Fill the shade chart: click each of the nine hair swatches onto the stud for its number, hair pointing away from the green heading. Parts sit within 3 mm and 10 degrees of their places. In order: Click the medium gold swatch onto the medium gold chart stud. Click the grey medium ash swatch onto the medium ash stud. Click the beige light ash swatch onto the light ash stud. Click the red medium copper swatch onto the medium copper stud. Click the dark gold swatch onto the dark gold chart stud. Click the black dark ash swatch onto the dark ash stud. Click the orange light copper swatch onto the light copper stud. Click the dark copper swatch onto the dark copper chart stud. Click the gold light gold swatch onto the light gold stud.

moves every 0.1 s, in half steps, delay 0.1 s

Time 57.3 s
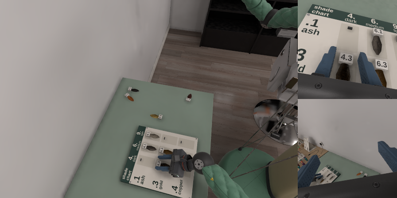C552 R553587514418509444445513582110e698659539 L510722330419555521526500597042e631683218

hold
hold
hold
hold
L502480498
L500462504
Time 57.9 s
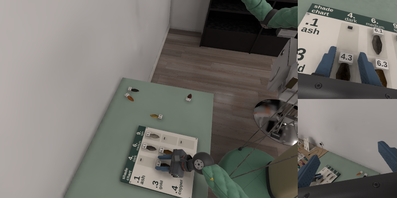C552 R553587514418510444445513582110e697659539 L510723330419555521526500597042e631682217

L492456534e470512528
L484460568e458536562
L477472592e449550584
L475484602500498500500e449554598
L475492600e453552602
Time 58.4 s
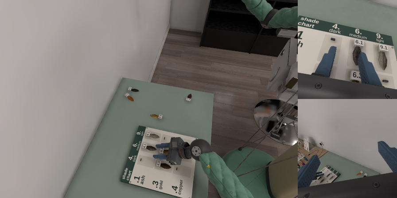C552 R553587514418510444445513582110e697659539 L505714348419555521525501597042e621690233

L475492602e455546606
L477496600
L477494600502498500500
L477496600
L475496598e461524608
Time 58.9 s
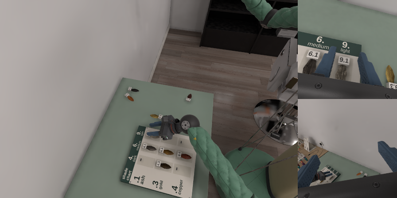C552 R553587514418510444445513582110e698659539 L499713374419555520524500597042e610700260

L475496602500500502500e463522612
L477494600500498502500e463514610
L477494600e463506610
L475494598e465500608
L477496602
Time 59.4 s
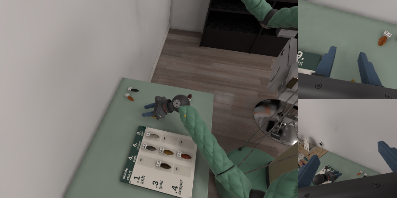C552 R553587514418510444445513582110e698659539 L492712402419555519523500597042e601704288

L477496600500498500500
L477494602
L475494602
L475496598e473480612
L475498596502498500500
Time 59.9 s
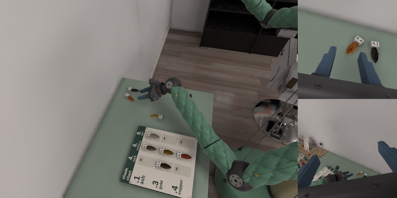C552 R553587514418510444445513582110e698659539 L484712434418555518522501598042e594700316

L471508592
L465514584
L472522554
L480524524500500500500
L488514504
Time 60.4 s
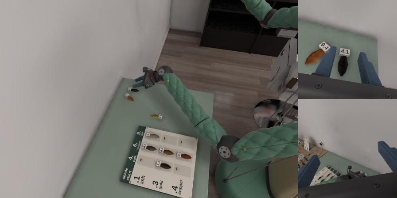C552 R553587514418510444445514582110e698659539 L476718452418555517521500598042e589694335

hold
hold
L502498496
L500500498
L492510498
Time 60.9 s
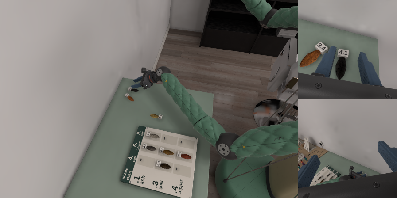C552 R553587514418510444445513582110e698659539 L476718453418555518521500598042e589693336

L482520496500498500500
L476528496500496500500
L474532498
L478530500
L486520500
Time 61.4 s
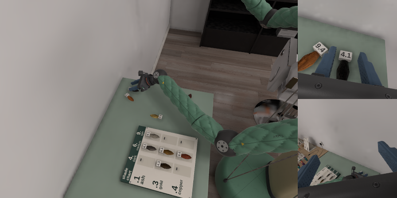C552 R553587514418510444445513582110e698659539 L470726452418555516519500598042e587691340

L494510498
hold
hold
L502496498500500500460
L502498498500500500460
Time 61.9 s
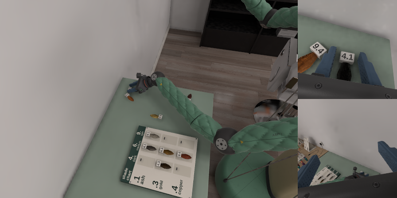C552 R553587514418510444445513582110e698659539 L468728453418555516519500598032e587691340

L502496498502500500460
L502496498502500500474
hold
hold
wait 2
L500478498
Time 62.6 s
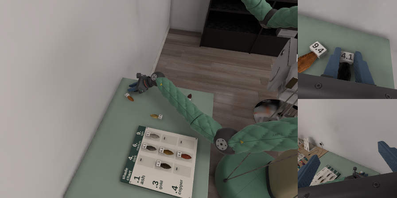C552 R553587514418510444445513582110e698659539 L468728453418555516519500598025e587691340

L502458492
L506436472
L510428450e496506464
L513442420e502516440
L519468402500502500500e507522420
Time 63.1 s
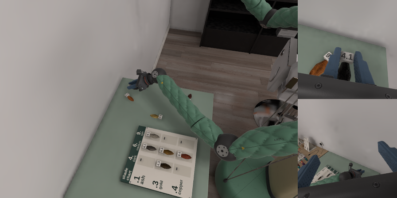C552 R553587514418509444445513582110e698659539 L470714443418555516519500598025e587693329

L519486394e511522412
L519494394e515518414
L519500394498502500500e517516412
L519498394
L519498392
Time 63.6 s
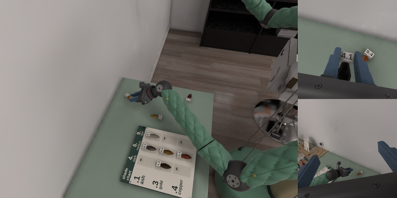C552 R553587514418510444445513582110e698659539 L475713414418555518521501598025e592699301

L519498392500502500500
L521498390
L521498394e525498414
L519498394e527494416
L519498394500502500500e527488412
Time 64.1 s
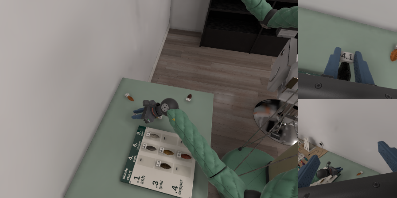C552 R553587514418510444445513582110e698659539 L480713385419555518522501597025e599699273

L519498392e527484410
L519500390500502498500e527480408
L519498390e527474408
L519496394500502500500e529470412
L521502396e531466414
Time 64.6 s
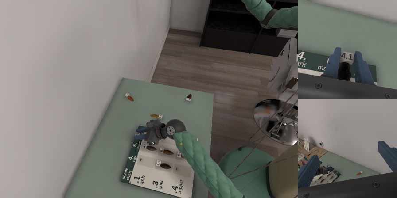C552 R553587514418510444445513582110e698659539 L485713356419556520524501597025e608692246

L519506398e531464418
L517514410500502500500e528470432
L513524430e524480454
L508532458e516494480
L504532480e510504500
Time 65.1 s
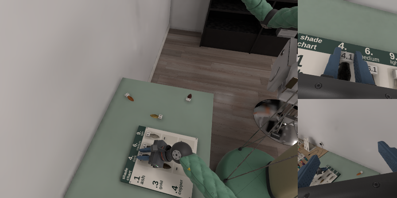C552 R553587514418510444445513583110e698659539 L489719335420556521526500597025e617685229

L502520492e502508508
hold
hold
L502498498
hold
L502502498
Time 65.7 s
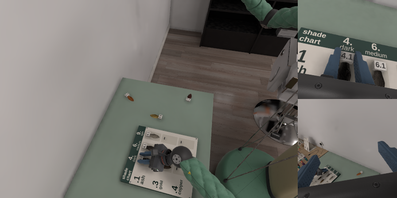C552 R553587514418510444445513582110e698659539 L489721335420556521525501597025e618686229

L502504498
L502508498
L502514500
L502518500
L502520498
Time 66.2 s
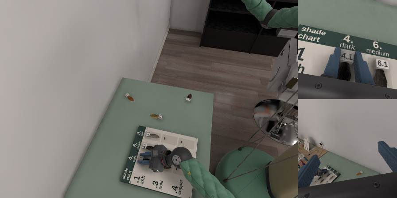C552 R553587514418510444445513582110e698659539 L489724335419555521525501597025e618687230

L502520496
L502516496
L502504498
L502492498
L502490498
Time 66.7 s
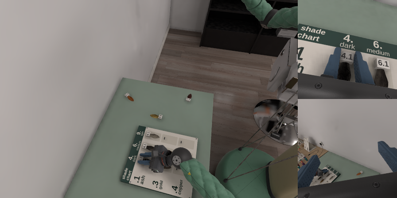C552 R553587514418510444445514582110e697659539 L489724335420556521525500597025e618687230

hold
L502488498
hold
L502488498498500500517
hold
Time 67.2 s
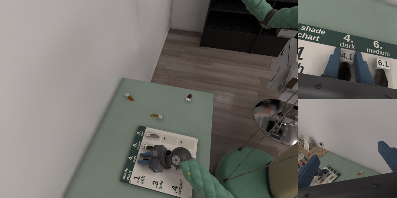C552 R553587514418510444445513582110e698659539 L489723335420556521525500597040e618686230

hold
hold
hold
hold
hold
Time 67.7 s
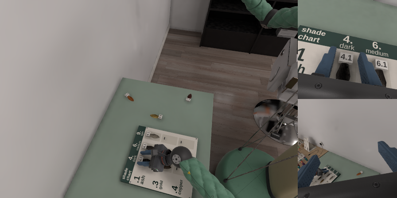C552 R553587514418510444445513582110e698659539 L489723335420556520525501597042e617686229

hold
hold
L502482498502500500508
L500464502e488496506
L496456532500504500500e474502524
L490458568500508502500e456510544
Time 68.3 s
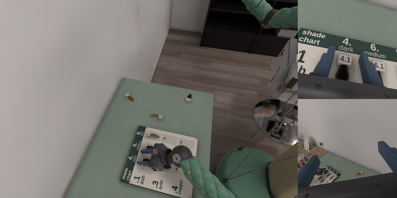C552 R553587514418510444445513583110e698659539 L489717338420556522527500596050e615686231

L485472590500512502500e450518562
L485486600500512500500e450520572
L485492604500512500500e449520578
L485492604502512500500e451518580
L485494602502512500500e453514580
